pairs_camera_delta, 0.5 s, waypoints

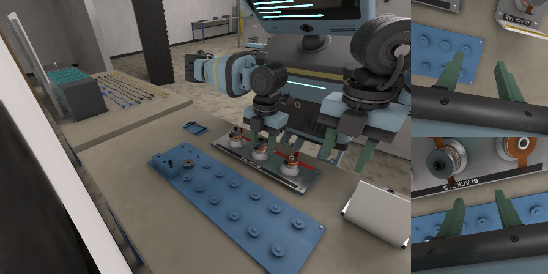R 170 31 614, 7 84 54, 68 36 -64, 45. L 271 43 401, 8 83 55, 68 36 -65, 48. Base. Camera 1347, -7 -84 -54

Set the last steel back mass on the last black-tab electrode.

R: position x=-199 y=+21 z=+52 rotation rx=+0.1 ry=-0.1 rz=+0.1 | L: position x=+0 y=+0 z=+0 | base forward=+0 left=+0 turn_left=+0.0
